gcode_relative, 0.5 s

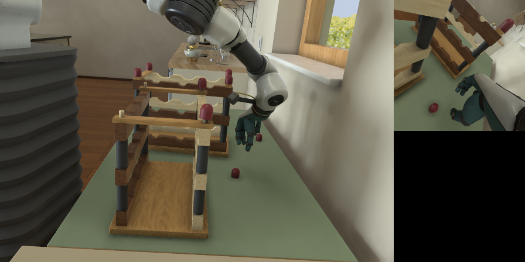R 240 -643 106, 0 0 -100, 91 43 0, 39, tips 15 20 124, 24 74 125, 6 74 125, -10 40 66, -22 39 60. Base. Camera -714 -674 455, 93 18 -32, 22 -97 7

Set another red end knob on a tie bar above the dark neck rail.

G91 G1 X-24.1 Y14.0 Z-29.0 A0.2 B0.1 C-1.8 S38.7
